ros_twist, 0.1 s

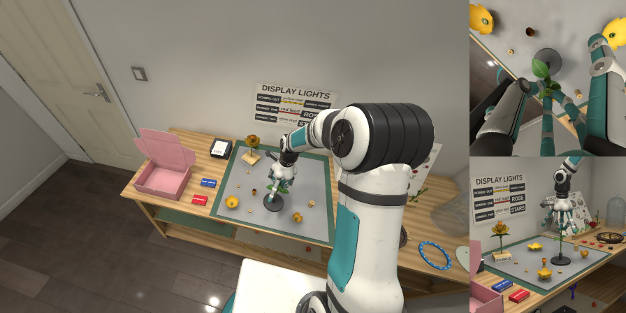R 545 120 199, 0 0 -100, -2 -100 0, 18, tips 0 -17 148, 95 -32 142, 11 13 148, -10 13 148, -102 -33 138. Base. Camera 18 206 937, 64 16 -75, 24 -97 0

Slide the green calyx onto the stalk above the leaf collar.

twist: {linear: {x: 0.005, y: 0.000, z: -0.093}, angular: {x: 0.00, y: 0.00, z: 0.00}}
gripper: {position: 0.003}
thumb: {thumb_x: 0.000, thumb_y: 0.000, thumb_z: 0.000}
index: {index_x: 0.000, index_y: 0.000, index_z: 0.000}
middle: {middle_x: 0.000, middle_y: 0.000, middle_z: 0.000}
ring: {ring_x: 0.000, ring_y: 0.000, ring_z: 0.000}
little: {little_x: 0.000, little_y: 0.000, little_z: 0.000}
cmd_vel: {linear: {x: 0.000, y: 0.000}, angular: {z: 0.00}}
